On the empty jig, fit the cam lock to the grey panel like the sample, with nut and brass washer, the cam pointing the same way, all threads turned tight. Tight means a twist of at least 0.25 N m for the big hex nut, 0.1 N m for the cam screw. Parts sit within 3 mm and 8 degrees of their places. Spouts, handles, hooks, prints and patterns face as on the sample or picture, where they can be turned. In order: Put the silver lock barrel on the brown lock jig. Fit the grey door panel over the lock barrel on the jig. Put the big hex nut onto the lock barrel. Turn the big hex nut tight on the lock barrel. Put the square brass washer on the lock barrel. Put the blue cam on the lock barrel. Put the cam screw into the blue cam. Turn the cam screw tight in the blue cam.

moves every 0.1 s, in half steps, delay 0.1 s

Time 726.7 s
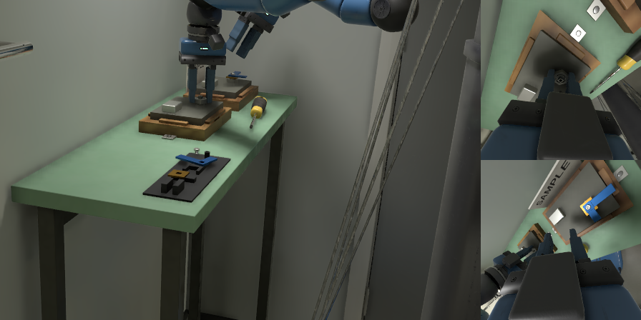C518 R499557636454588488565543563035e580521586 L482577588500600500600500507026e531503527

L502500501500614500500
L502500501500614500500
L502500501500614500500
L503500500500614500500
L503500500500614500500
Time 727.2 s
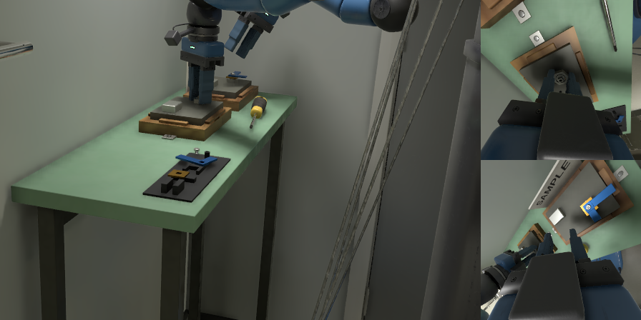C518 R499557636454588488565543563035e580521586 L482577588500600500552500415026e531503527

L503500500500614500500
L501500498500612500500
L501500498500606500500
L501500498500566500500
L501500498500522500500
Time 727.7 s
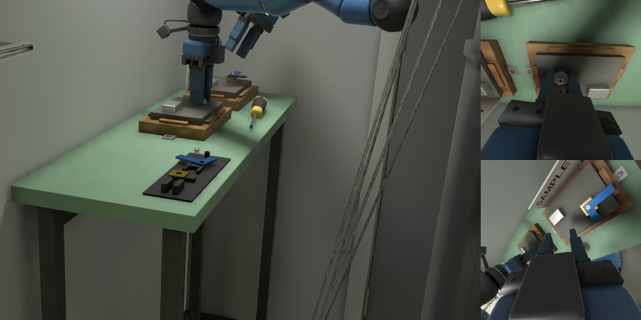C518 R499557636454588488565543563035e580521586 L482577588500600500451500413026e531503527

hold
hold
L503500500500500500512
hold
hold
hold
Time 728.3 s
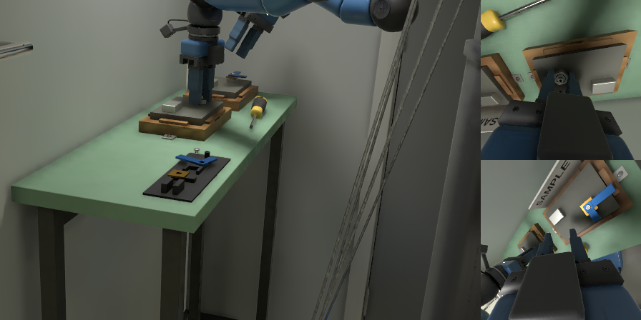C518 R499557636454588488565543563035e580521586 L482577588499600500442500418026e531503526

L500498500
hold
L499498502500492500500
L500500500500450500500
L500500500500408500500
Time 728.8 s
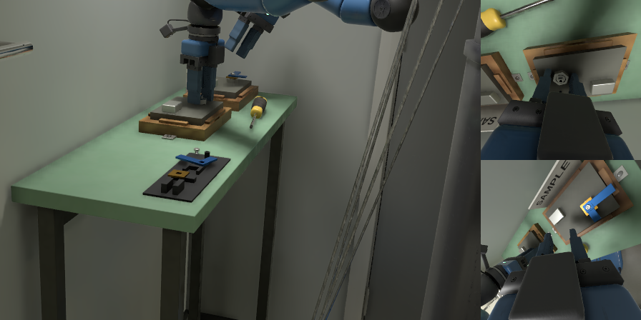C518 R499557636454588488565543563035e580521586 L482577588500600500449500414038e531503527

L500500500500390500500
L500498500500386500500
L500498500500388500500
L500500500500388500500
L500500500501386498500
